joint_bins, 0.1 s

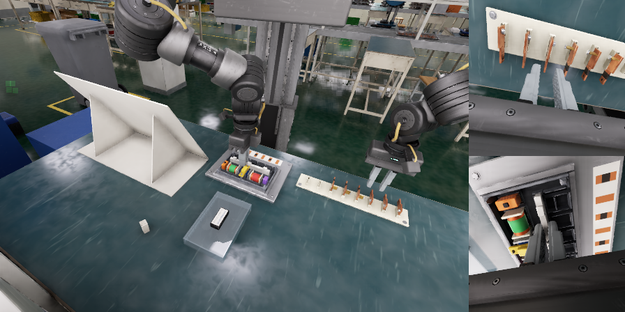R joints 66 -3 -123 102 -62 -30 116, 295 -23 39, 0 3 -100, -98 20 0, 7. L joints 67 55 -122 119 -48 -34 -47, 295 357 59, 0 0 -100, -20 -98 0, 20. Torso joints 921. Base. Camera 837 92 502, -75 -20 -62, -29 96 3

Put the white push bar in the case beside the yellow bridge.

128 128 128 128 128 128 128 39 128 128 128 128 128 128 128 46 128 128 128 128
